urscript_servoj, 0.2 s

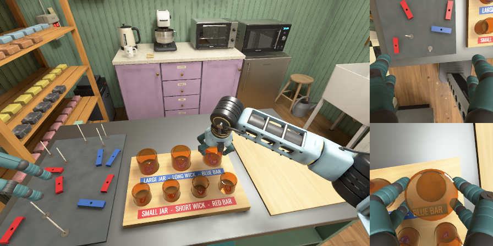R joints 72 34 -71 97 -122 90 -30, 558 -125 94, 34 -1 -94, -4 -100 0, 57, tips 19 -37 130, 19 37 131, -19 36 131, -19 -37 131. L joints 152 92 -114 136 -72 109 -43, 322 321 266, 21 0 -98, 0 -100 0, 112, tips 19 66 131, 19 -66 131, -19 -66 131, -19 66 131. Torso joints 715. Base. Camera 140 -2 547, 78 -3 -62, -4 -100 0
servoj([1.2542, 0.5955, -1.2414, 1.6960, -2.1226, 1.5710, -0.5253]) # right
rq_move(124) # right
set_thumb([0.019, -0.037, 0.130]) # right
set_index([0.019, 0.037, 0.131]) # right
set_middle([-0.019, 0.036, 0.131]) # right
set_ring([-0.019, -0.037, 0.131]) # right
servoj([2.6564, 1.6079, -1.9848, 2.3731, -1.2489, 1.9030, -0.7476]) # left
rq_move(0) # left
set_thumb([0.019, 0.066, 0.131]) # left
set_index([0.019, -0.066, 0.131]) # left
set_middle([-0.019, -0.066, 0.131]) # left
set_ring([-0.019, 0.066, 0.131]) # left
set_torso([0.715])
set_base([0.000, 0.000, 0.0000])

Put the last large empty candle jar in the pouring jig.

servoj([1.2434, 0.5967, -1.2480, 1.6946, -2.1328, 1.5583, -0.5235]) # right
rq_move(159) # right
set_thumb([0.019, -0.019, 0.127]) # right
set_index([0.019, 0.008, 0.124]) # right
set_middle([-0.019, 0.009, 0.125]) # right
set_ring([-0.019, -0.010, 0.125]) # right
